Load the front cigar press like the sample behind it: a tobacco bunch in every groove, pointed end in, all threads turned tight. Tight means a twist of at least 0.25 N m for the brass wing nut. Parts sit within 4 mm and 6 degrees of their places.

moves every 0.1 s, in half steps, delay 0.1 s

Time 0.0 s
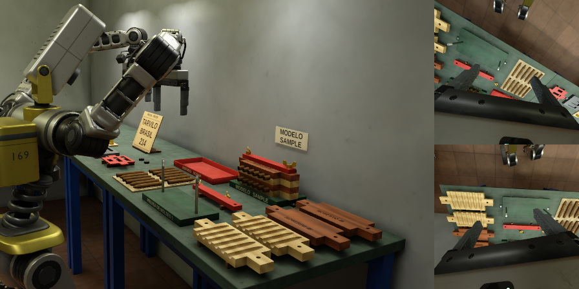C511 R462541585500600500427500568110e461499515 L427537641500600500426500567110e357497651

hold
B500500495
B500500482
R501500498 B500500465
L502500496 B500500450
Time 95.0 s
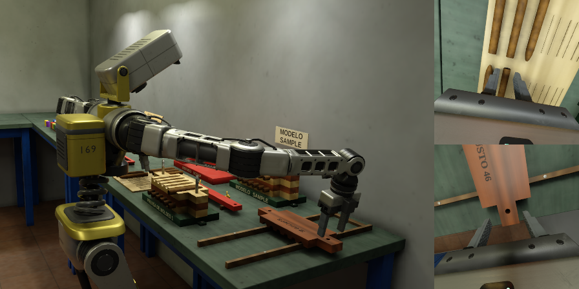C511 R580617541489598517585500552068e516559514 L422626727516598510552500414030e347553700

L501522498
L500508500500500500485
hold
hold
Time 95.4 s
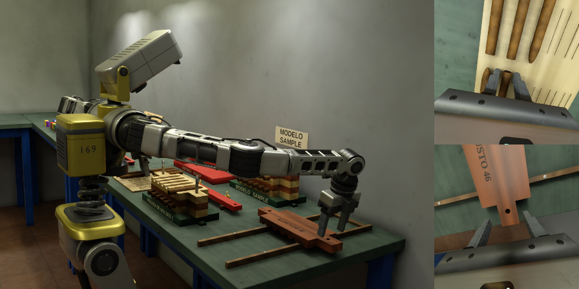C511 R580617541489598517585500552068e516559514 L422630727516598510552500414017e347553701

hold
L500496500
L500482500
L501470498
L506466492500508500500
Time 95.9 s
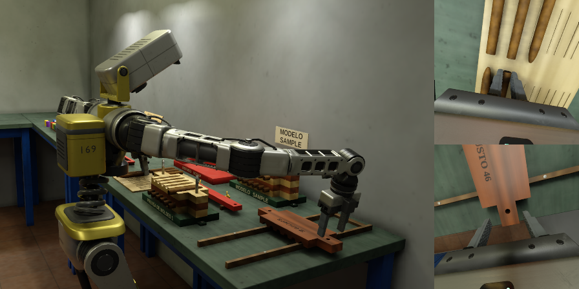C511 R580617541489598517585500552068e516559514 L422627727516598510552500414017e346553700

L516468480500518500500
L535466456500540500500
L554466430500562500500
L568464413500578500500
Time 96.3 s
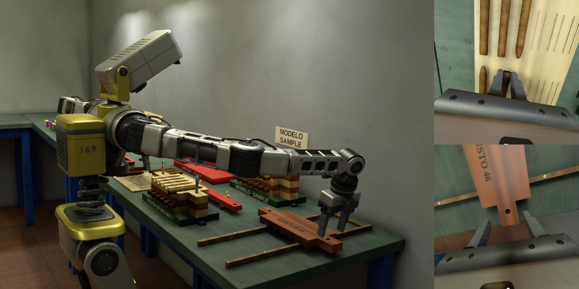C511 R580617541489598517585500552068e516559514 L427620720518598506531500405017e349552702

L576464402500590500500
L578466398500594500500
Re500502500 L576468397497594500500e592490542
L574468393497594500500e607482538
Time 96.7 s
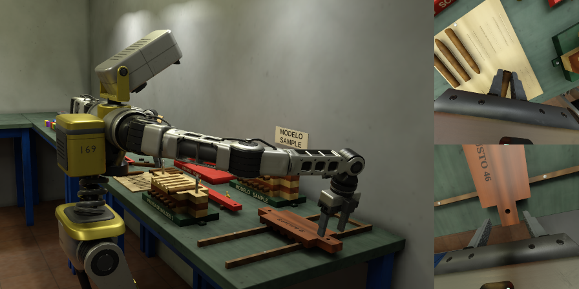C511 R580617541490598517585500552068e516559514 L443612698518598493464500407017e365552711

L570468393500594500500e616482532
L562472387500594500500e624484521
L554474384498594499500e628482509
L543476382498594499500
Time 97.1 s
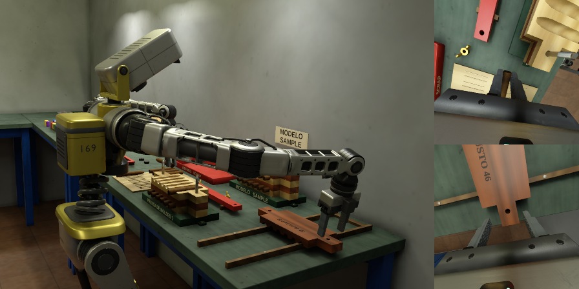C511 R580617541489598517585500552068e516559514 L458606673508598483411500455017e393548715

L534480378500594500500
L519486374500590500500
L506490373498586499500e623488456
L491494372498580499500
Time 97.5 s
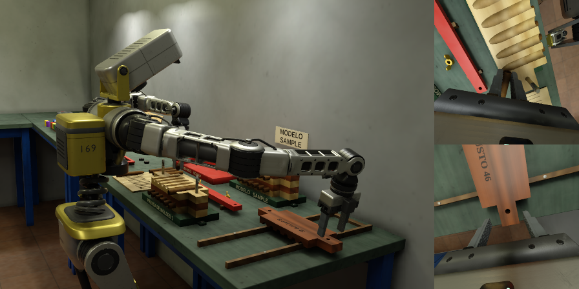C511 R580617541489598517585500552068e516559514 L464602646495598482403499524017e422545708

L481498373500574500500
L478504375499572502500
L478512385499566502500
L482520414498550499500
